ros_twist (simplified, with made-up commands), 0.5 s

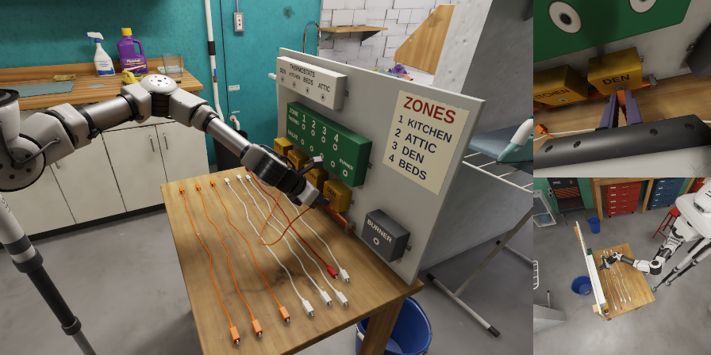R 916 -63 94, 76 3 -65, 2 -100 -1, 13. Base. Camera 494 -615 585, 34 78 -52, 91 -40 0

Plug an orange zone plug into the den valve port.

twist: {linear: {x: 0.027, y: 0.001, z: 0.002}, angular: {x: 0.00, y: 0.00, z: 0.00}}
gripper: {position: 0.000}
cmd_vel: {linear: {x: 0.000, y: 0.000}, angular: {z: 0.000}}
